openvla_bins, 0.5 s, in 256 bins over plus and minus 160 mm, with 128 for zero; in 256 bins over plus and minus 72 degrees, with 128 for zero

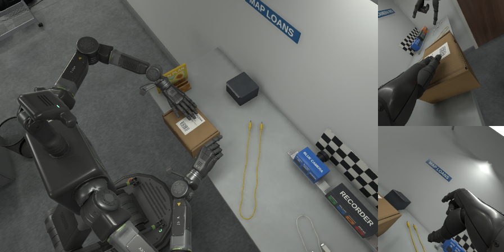R 110 88 1101, 65 -29 70, 17 -84 -51, 61, tips 15 -5 124, 15 98 126, 6 43 74, -10 40 66, -22 39 60. L -48 -73 1356, 25 57 78, -68 -47 56, 31, tips 56 -104 74, 28 -144 96, 7 -156 99, -17 -146 96, -40 -122 87. Base. Camera 1185, -10 -48 -87

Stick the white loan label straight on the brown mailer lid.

128 128 128 128 128 128 160 128 128 128 128 128 128 128 128 128 128 128 128 128 128 128 120 119 134 128 128 128 42 128 128 128 127 128 129 128 130 129 127 127 128 128 128 128 128 128 128
